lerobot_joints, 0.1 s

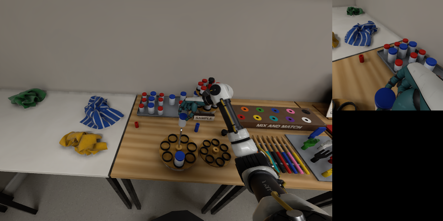R joints 32 36 91 72 -87 2, 540 -298 142, -17 51 -84, 95 31 0, 22, tips 15 21 124, 16 72 126, 7 45 63, -10 41 57, -22 41 51. Torso joints 316. Base. Head -20 39. Camera 101 -34 642, 69 -26 -68, -34 -94 2
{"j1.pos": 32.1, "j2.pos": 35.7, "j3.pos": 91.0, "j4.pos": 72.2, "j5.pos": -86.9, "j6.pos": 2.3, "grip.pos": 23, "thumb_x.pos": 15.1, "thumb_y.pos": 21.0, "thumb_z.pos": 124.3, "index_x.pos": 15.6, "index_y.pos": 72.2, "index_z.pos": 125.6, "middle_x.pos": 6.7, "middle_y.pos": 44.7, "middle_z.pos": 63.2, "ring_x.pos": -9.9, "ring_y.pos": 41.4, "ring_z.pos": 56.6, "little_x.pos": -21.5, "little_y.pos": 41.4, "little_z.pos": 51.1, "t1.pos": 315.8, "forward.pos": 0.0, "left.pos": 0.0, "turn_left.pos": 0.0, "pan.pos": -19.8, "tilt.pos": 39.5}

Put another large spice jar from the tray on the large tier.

{"j1.pos": 25.3, "j2.pos": 44.4, "j3.pos": 99.1, "j4.pos": 86.4, "j5.pos": -88.9, "j6.pos": -1.5, "grip.pos": 7, "thumb_x.pos": 16.3, "thumb_y.pos": 32.0, "thumb_z.pos": 122.3, "index_x.pos": 16.7, "index_y.pos": 61.0, "index_z.pos": 123.4, "middle_x.pos": 6.8, "middle_y.pos": 44.8, "middle_z.pos": 63.1, "ring_x.pos": -9.9, "ring_y.pos": 43.4, "ring_z.pos": 55.7, "little_x.pos": -21.1, "little_y.pos": 41.5, "little_z.pos": 50.9, "t1.pos": 315.9, "forward.pos": 0.0, "left.pos": 0.1, "turn_left.pos": 0.0, "pan.pos": -19.8, "tilt.pos": 39.5}
